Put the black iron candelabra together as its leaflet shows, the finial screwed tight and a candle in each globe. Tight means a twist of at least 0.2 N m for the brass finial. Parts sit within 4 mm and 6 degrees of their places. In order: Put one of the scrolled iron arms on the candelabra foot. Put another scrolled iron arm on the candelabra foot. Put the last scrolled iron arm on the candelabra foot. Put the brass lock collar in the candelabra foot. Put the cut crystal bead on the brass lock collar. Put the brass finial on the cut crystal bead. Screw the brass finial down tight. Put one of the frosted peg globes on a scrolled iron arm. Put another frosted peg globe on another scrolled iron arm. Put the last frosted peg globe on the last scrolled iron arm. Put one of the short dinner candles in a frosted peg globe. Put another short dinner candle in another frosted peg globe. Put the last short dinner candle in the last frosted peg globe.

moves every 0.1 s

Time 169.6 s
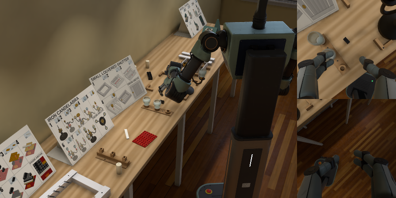C532 R674782803495594535592490538034t500474646i512526647m488525646e678771716 L522820782484594530592504539063t500541645i512461647m488461646e528760685

B500502509
B500504518
B499506528
B499508538
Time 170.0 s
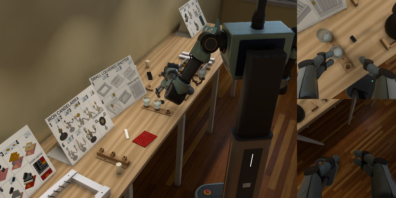C532 R666782806493594535589490544034t500474646i512526647m488525646e675771718 L515820775482594529590504544063t500541645i512461647m488461646e527760680

B498510548
B498512557
B498513564
B498514570
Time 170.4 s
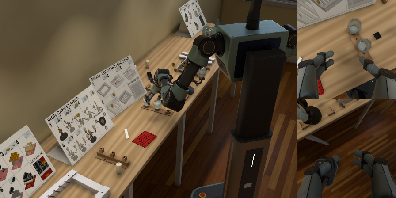C532 R644782808489594533582490556034t500474646i512526647m488525646e665771724 L499820757478594526583504556063t500541645i512461647m488461646e524760663

B497516576
B497517580
B497517584
B497517584
